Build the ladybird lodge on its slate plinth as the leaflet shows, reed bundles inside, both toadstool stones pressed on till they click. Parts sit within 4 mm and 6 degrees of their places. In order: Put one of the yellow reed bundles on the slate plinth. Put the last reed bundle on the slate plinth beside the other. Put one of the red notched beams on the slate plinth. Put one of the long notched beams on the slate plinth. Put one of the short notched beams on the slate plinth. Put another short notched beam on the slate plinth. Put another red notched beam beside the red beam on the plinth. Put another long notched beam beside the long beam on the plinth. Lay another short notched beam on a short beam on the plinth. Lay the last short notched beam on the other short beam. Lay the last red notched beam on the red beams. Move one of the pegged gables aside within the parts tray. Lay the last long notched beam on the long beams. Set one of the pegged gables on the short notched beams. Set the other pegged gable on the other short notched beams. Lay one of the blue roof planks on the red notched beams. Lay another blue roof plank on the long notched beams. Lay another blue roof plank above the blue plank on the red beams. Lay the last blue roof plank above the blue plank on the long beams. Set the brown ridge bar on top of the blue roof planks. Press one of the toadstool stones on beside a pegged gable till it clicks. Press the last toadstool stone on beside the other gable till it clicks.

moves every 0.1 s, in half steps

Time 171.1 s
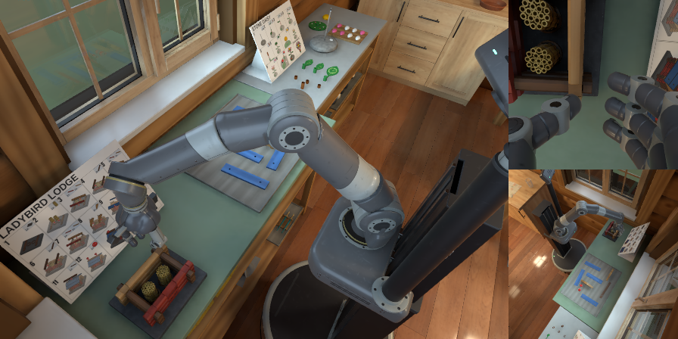C549 R433717375496600502415496552026t500474676i530524678m500524678r470524678e525606378

R526488632500500497500
R526492632
R524498634500502497500
R524500634
R524502634
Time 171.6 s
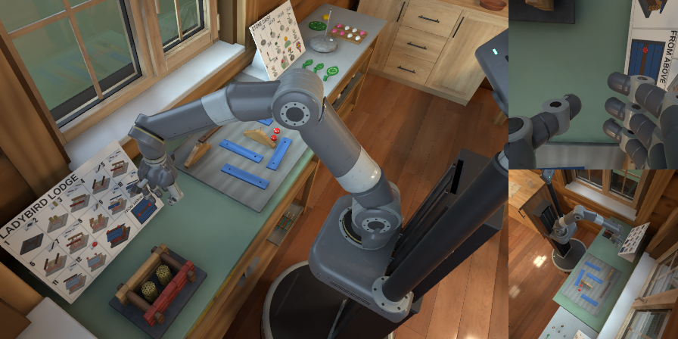C549 R440715412498600501415497553026t500474676i530524678m500524678r470524678e529604392

R526504632
R526506632500500497500
R524510631
R523512632
R526514632
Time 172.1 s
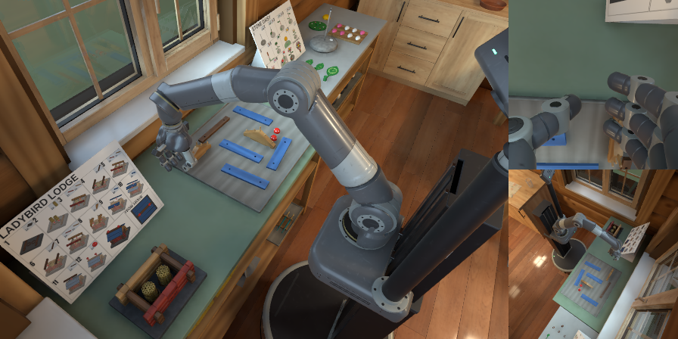C549 R447718448499600500415499552026t500474676i530524678m500524678r470524678e529609408

R526516632500502500500
R524522628
R523524622
R520526603501500498500
R515528579
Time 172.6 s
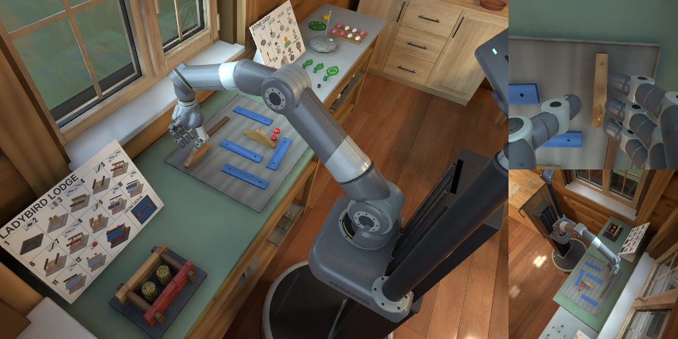C549 R453723482500600500415500553026t500474676i530524678m500524678r470524678e527622425

R508526549
R504522525
R501510508
hold
hold
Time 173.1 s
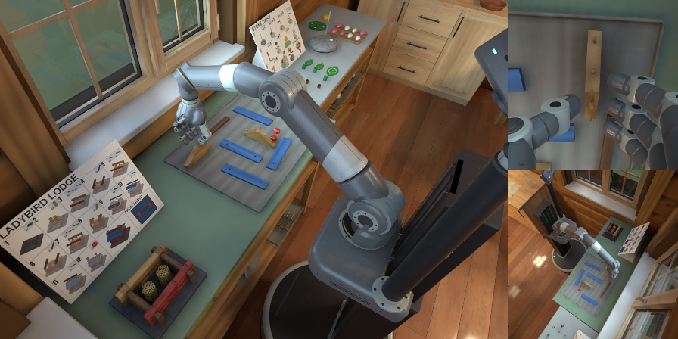C549 R454728489500600500415500553026t500474676i530524678m500524678r470524678e526627429

hold
R500510500
R500520500
R501536498
R501548498
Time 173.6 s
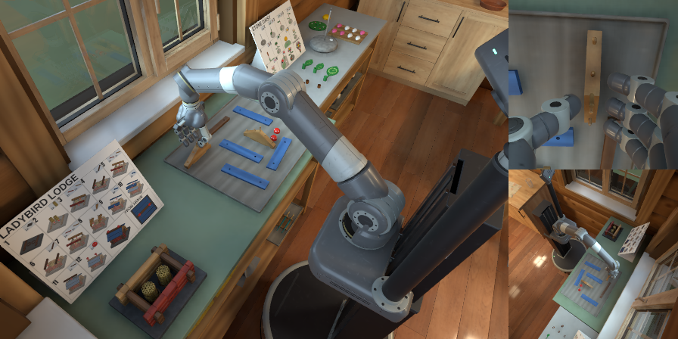C549 R454732489500600500415500553026t500474676i530524678m500524678r470524678e526629430

R500552500
R500548500
R500534500
R500520500
R500510500
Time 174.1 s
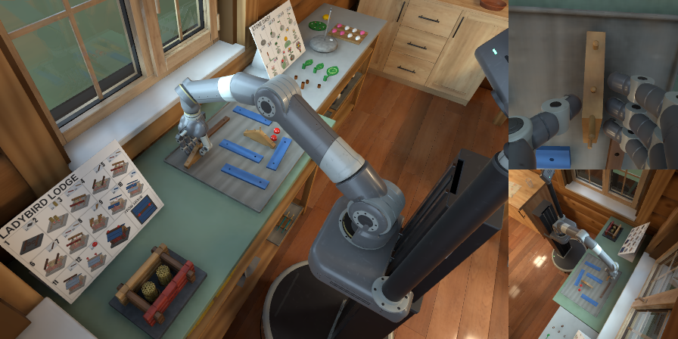C549 R454743489500600500415500553026t500474676i530524678m500524678r470524678e524634431

hold
hold
Rt500504500i500496500m500495500r500496500
Rt500505500m500494500
Rt500505500i500495500m500494500r500496500
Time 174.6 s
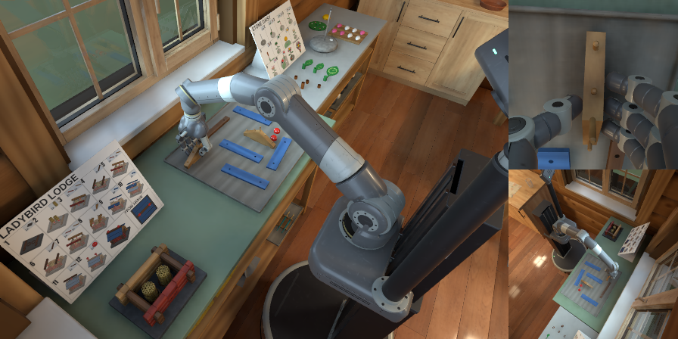C549 R454744489500600500415500553019t500477676i530521678m500519679r470521678e524634431

Rt500505500i500495500m500495500r500495500
Rt500500499i500495500m500499499
Rt500510497i500496499m500494498r500496499
Rt500519492i500493497m500490496r500493497
Rt500523490i500491496m500488496r500491496
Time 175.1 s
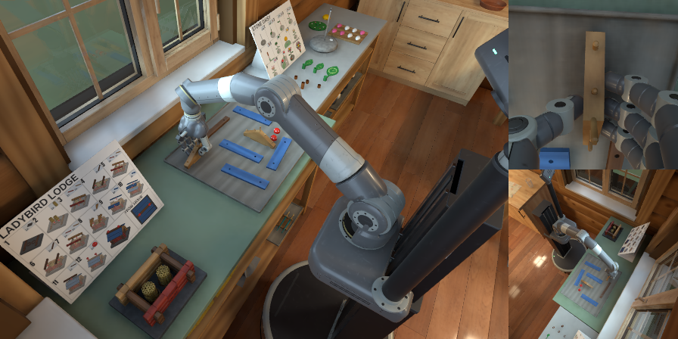C549 R454744489500600500415500553015t500480676i530518678m500518678r470518678e524634431

Rt500520491
hold
hold
R500486500
R500472500499502502500
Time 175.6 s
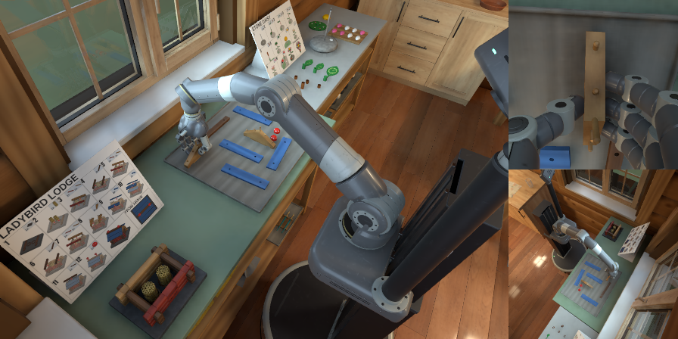C549 R454742489500600500415500553014t500480675i530518678m500518678r470518678e524633431

R498460486499500502500
R497454468500496500500
R489452434500488500500
R484454405498480499500
R483458387498474499500
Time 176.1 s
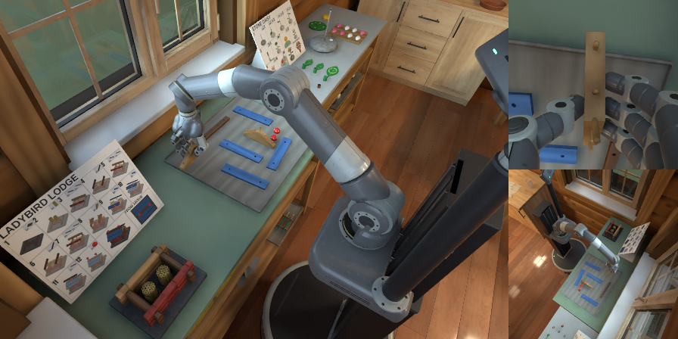C549 R452731476499600500411499546014t500480675i530518678m500518678r470518678e527622423

R481462376500468500500
R480468370500464500500
R479472369497460500500
R480476370497458500500
R480476370497458500500
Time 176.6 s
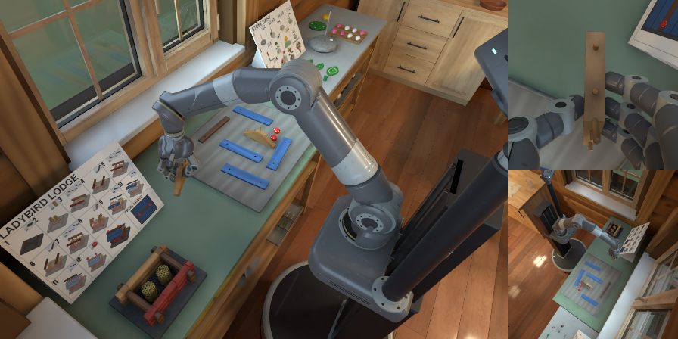C549 R446722437498600499400498508014t500480675i530518678m500518678r470518678e530609408

R480478367497456500500
R479482369500454500500
R479484369499454502500
R480484367497454500500
R480486370499454502500
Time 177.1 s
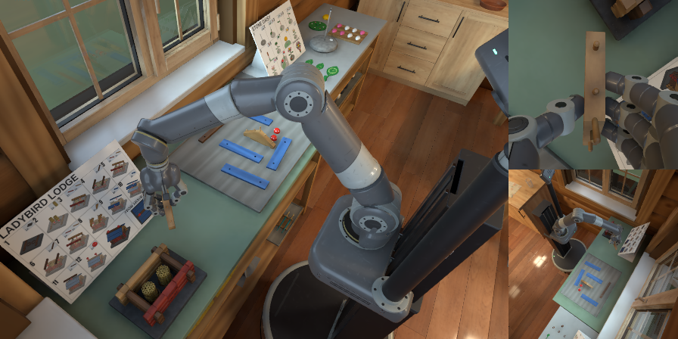C549 R441717400498600497406497465014t500480675i530518678m500518678r470518678e531604397

R479488369499456502500t500518493i500490496
R480490367499458502500
R480492367499458502500
R479494369498460503500
R479496369498462503500
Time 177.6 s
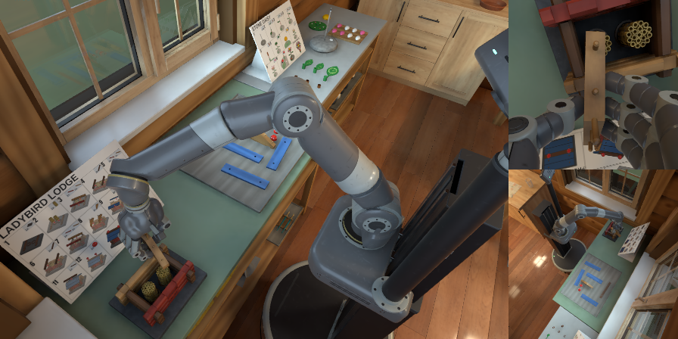C549 R435715364497600496427495432014t500480675i530518678m500518678r470518678e526605386

R479498372500466503500
R481504376500470503500
R485510394499476502500
R489514419499482502500
R493516450499490502500
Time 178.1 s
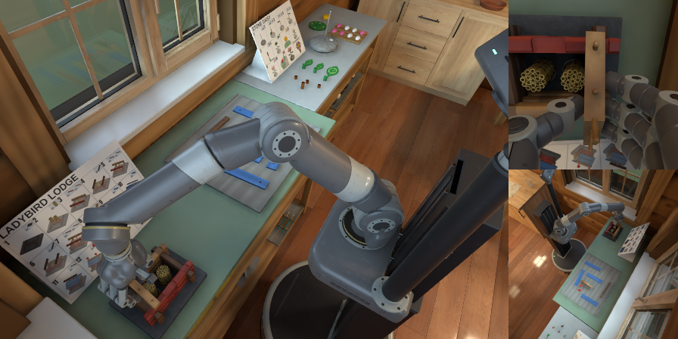C549 R431717337498600495445495417014t500480675i530518678m500518678r470518678e519612374

R496516475
R497508490
hold
hold
hold
R503508502
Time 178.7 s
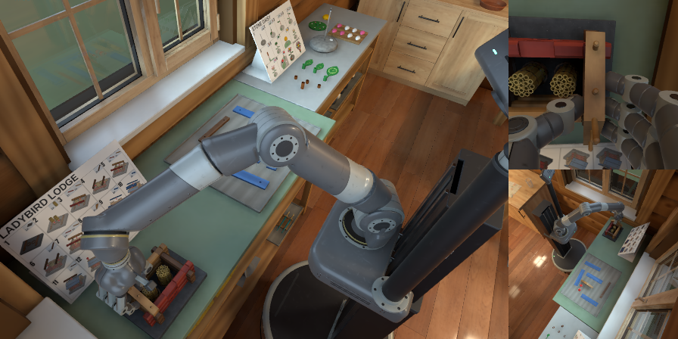C549 R431719333497600495446494416014t500480675i530518678m500518678r470518678e517614373

R504518501502500501500
R503522502
R502520501
R502516501
R502512501
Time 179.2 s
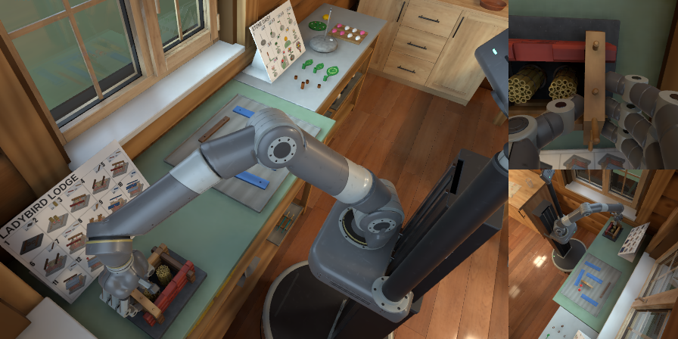C549 R431724333497600496446495416014t500480675i530518678m500518678r470518678e516615373

R500506500
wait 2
Rt500509497i500495498m500494498r500495498
Rt500501500i500499500m500499500r500499500
Rt500498500i500501500m500501500r500501500
Rt500497500i500503500m500503500r500503500
Rt500497500i500504500m500504500r500504500
Rt500497500i500504500m500504500r500504500
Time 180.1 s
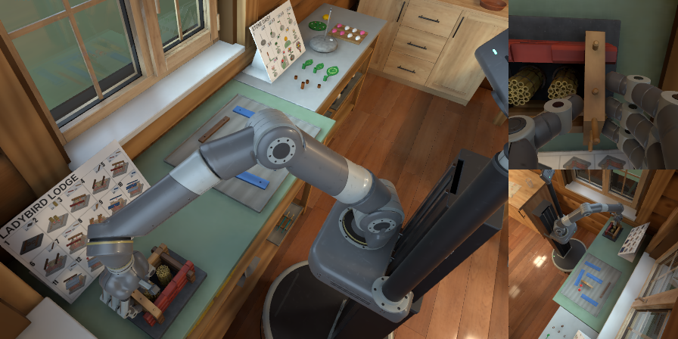C549 R431725333497600496446495416019t500477676i530520678m500520678r470520678e516615373

Rm500504500
Rt500498500
Ri500501500
hold
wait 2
R502488501
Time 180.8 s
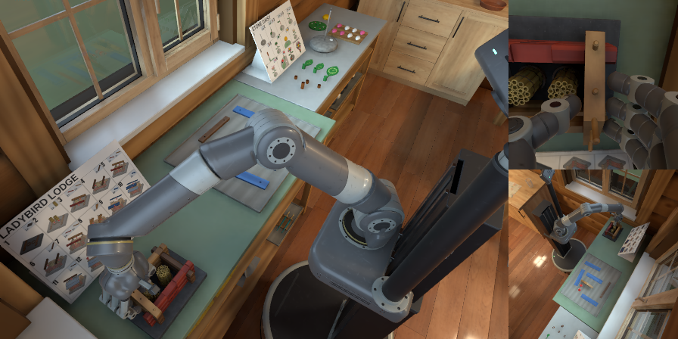C549 R431725333497600496446494416027t500474676i530524678m500524678r470524678e516615373

R502470501m500499500
R500444500
R500426500
R502424501
R505434506
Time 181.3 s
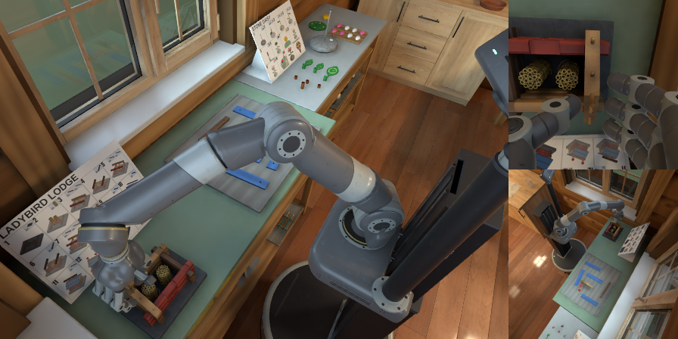C549 R431710333496600496446494416026t500474676i530524678m500524678r470524678e521610373

R514450525
R526466552
R542478584
R551484609
R560492620501500498500
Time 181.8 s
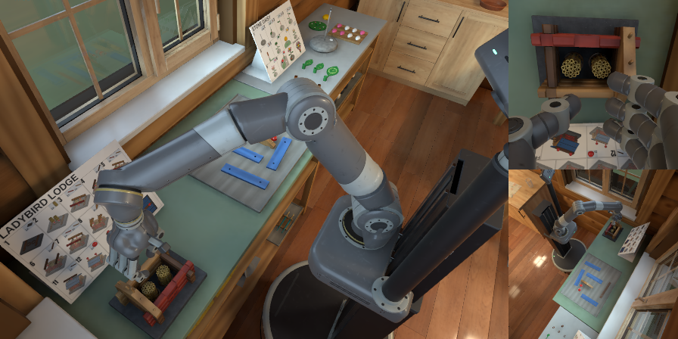C549 R440701351496600496446494416026t500474676i530524678m500524678r470524678e532600381

R562498624
R560504626
R561506629
R562508627502500497500
R562508624
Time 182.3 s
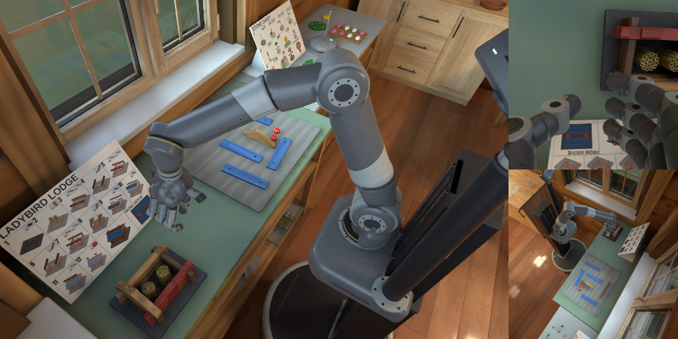C549 R457702386496600496446495416026t500474676i530524678m500524678r470524678e549591391

R560510626
R559512627502500497500
R560514626
R562516624
R562516627
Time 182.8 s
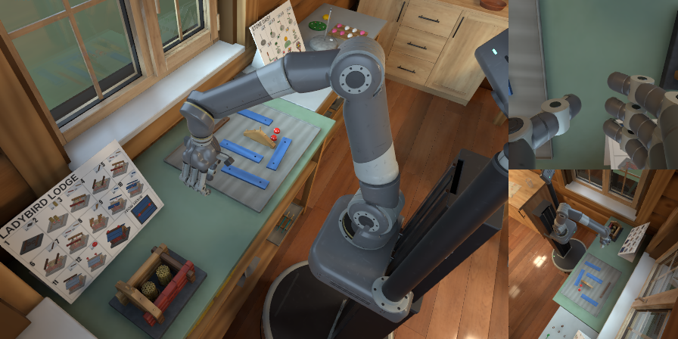C549 R473705420498600497446496416026t500474676i530524678m500524678r470524678e558589398

R560516626503500500500
R560518626504500498500
R562518624
R560520626
R560522626
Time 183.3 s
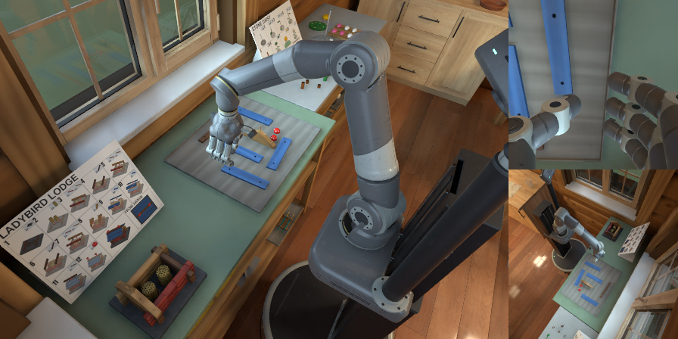C549 R490710455498600498447498416026t500474676i530524678m500524678r470524678e561591409

R560524623
R560524626504500498500
R560524626
R560526623
R558530622
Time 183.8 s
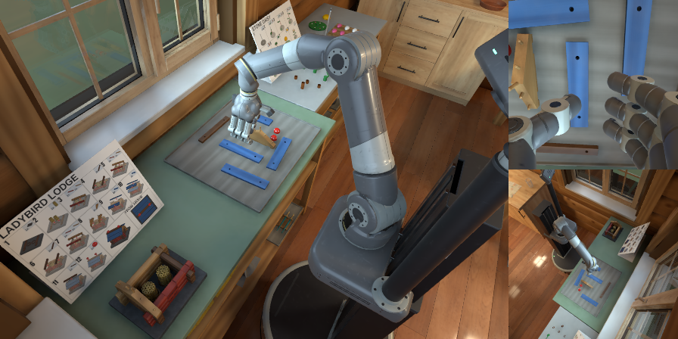C549 R506717490499600499447499415026t500474676i530524678m500524678r470524678e563598425

R555534617503500500500
R548534599
R539532577
R523526550
R511520526
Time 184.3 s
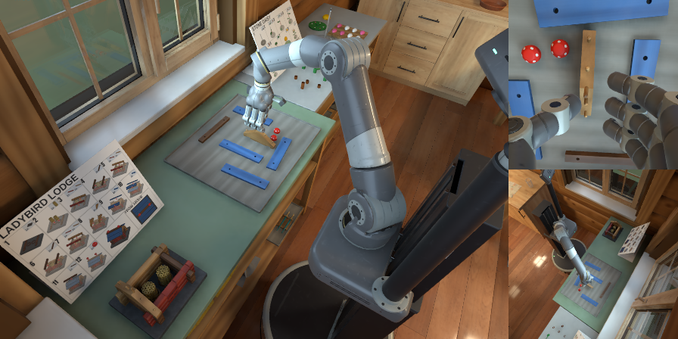C549 R518726514500600499447499415026t500474676i530524678m500524678r470524678e564610440

R503510510
hold
hold
hold
hold
